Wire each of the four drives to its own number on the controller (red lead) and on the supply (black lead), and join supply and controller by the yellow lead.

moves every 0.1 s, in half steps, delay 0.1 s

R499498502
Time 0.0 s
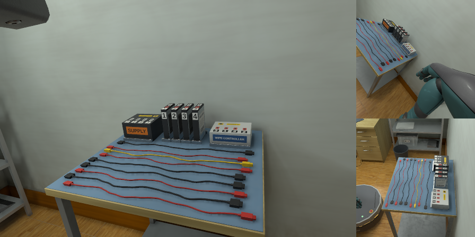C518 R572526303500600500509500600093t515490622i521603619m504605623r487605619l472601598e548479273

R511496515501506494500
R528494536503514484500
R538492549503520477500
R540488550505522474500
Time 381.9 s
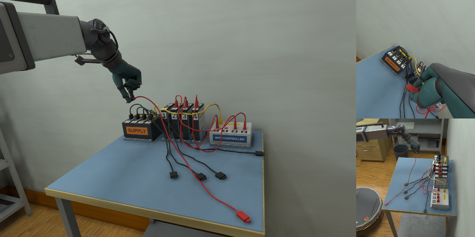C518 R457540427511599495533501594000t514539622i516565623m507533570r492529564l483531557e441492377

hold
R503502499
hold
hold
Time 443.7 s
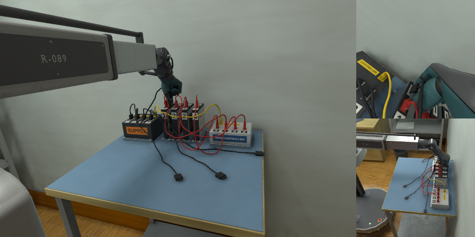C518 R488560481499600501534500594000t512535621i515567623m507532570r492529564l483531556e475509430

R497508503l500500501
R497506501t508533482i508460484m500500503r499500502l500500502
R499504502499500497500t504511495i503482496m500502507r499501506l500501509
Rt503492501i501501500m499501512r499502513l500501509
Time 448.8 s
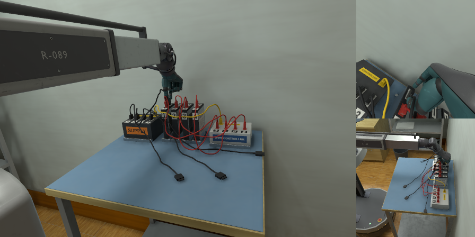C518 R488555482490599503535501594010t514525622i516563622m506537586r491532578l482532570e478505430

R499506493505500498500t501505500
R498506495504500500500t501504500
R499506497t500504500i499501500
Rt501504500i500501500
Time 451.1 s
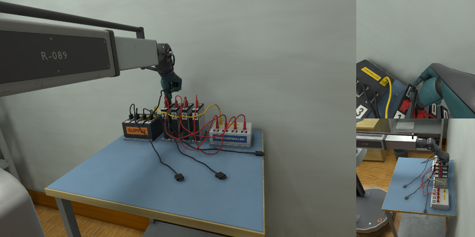C518 R487555480491599507535497594001t514539623i515573623m506537587r491532578l482532570e477506426

R502512505497500501500
R501512507495500502500t501508498
R503512508494500504500
R503512508494500504500
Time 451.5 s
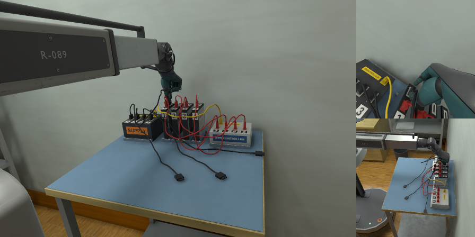C518 R487555480490599503535500594001t514538624i515573623m506537587r491532578l482532570e477505427

R503512508495500502500
R503512508496500500500
R502512505496500500500
R502512505t502506497i500495499
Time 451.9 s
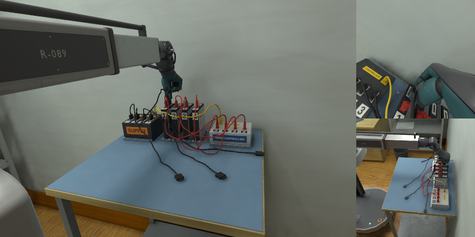C518 R487555480489599499535505594002t513537624i515573623m506537587r491532578l482532570e478504430

Rt503515494i501484498m500499498r500499498l501500499
R502510505t504524489i503476495m500498496r500499496l501499497
Rt505530485i504474492m500498496l502499496
Rt505530485m500498496r500499496l502499496
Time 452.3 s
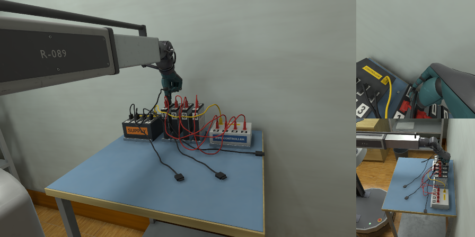C518 R487555480488599499535505594000t514538623i516564623m506536585r492531576l482531568e478504431

Rm500498496r500499496l502500496
R503510503499500502500m500498496r500499496l501499496
R503510503492500503500m500498496r500499496l501499496
R502508505487500505500m500498496r500499496l500499496
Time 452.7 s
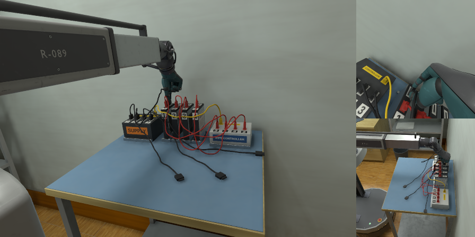C518 R487555480487599496535508593000t514538623i517564622m506535582r492530572l484530562e479503432

R502508505484500506500m500499496r500499496
R503510503482498507500m501499496r500499496
R504510506482498507500m501499496r500499496l501501499
R504510506482500506500m500499496r500500496l501501499
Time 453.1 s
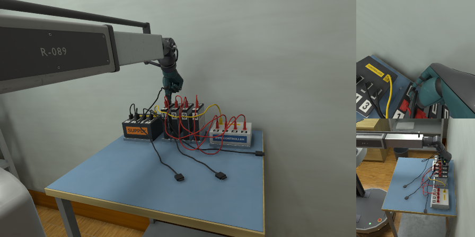C518 R487555481483597484534521592000t514538623i517563622m507534579r492528568l483530559e482501439

R503510508482500506500
R503510508484500506500m500499496r500500497l500501499
Rm500499496r500500497
hold
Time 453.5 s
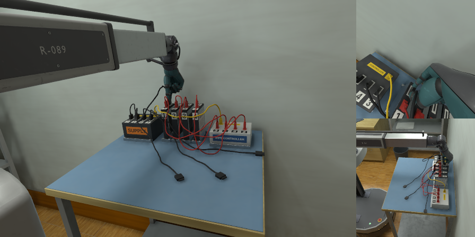C518 R488555482479595476534530589000t514538623i517563622m507534575r492529565l483531557e484500445

Rm500499496r500500497
R502512501
Rm501499496
hold
Rt506534481i504472490m500500499
R504512502497500501500t506535480i504471489
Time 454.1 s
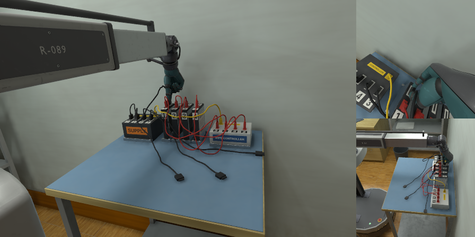C518 R488555482479595476534530589000t514538623i517563622m507532570r492528564l483531556e484500445

R503514503t506536480
R505518504496500500500m500500499
R506520502
R504522502497498501500
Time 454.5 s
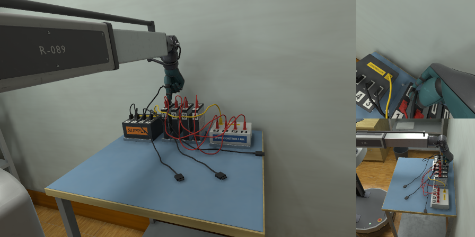C518 R488555482479594474534532589000t513537623i516562622m507533570r492528564l483531556e484500446

R503524503
R503524503
R502522501
hold
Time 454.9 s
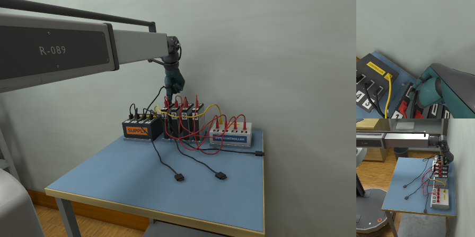C518 R488556483479594473533533589000t513537623i516562622m507533570r492528564l483531556e485500447

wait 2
R502522501t508540476i506467486
R503522503500500500500t508543473i506465483
R504522506t508545472i507463482
R504522506500500500500i507463482
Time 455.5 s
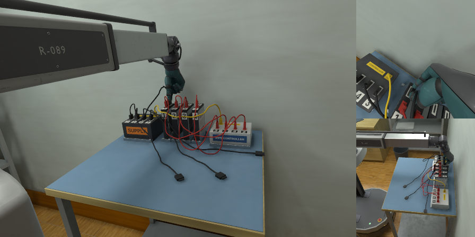C518 R488556483479594473533533588000t513537623i516561622m507533570r492528564l483531556e485500448

Rt509546471
R502524505500500500500t509547471i507464482
hold
hold
